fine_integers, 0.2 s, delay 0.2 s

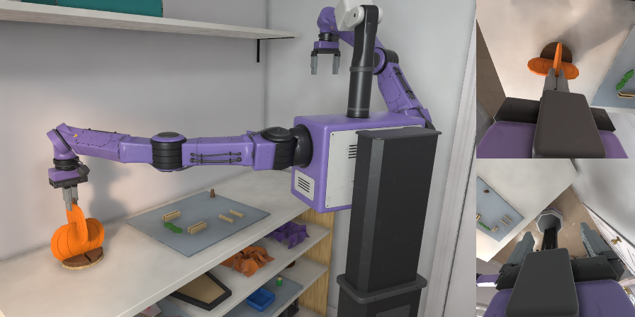R 539 -199 555, 0 0 -100, 0 -100 0, 94. L 326 807 174, 3 2 -100, 40 -92 -1, 5. Base. Camera -780 662 599, 91 -32 -27, -34 -94 0
53856,-19896,55469,31409,1,19,9400,32619,80719,17392,-30573,-6422,-600,535,0,0,0

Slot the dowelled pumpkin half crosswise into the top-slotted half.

53871,-19914,55451,31414,1,17,9400,32655,80713,16106,-30609,-6427,-560,7,1,0,-2
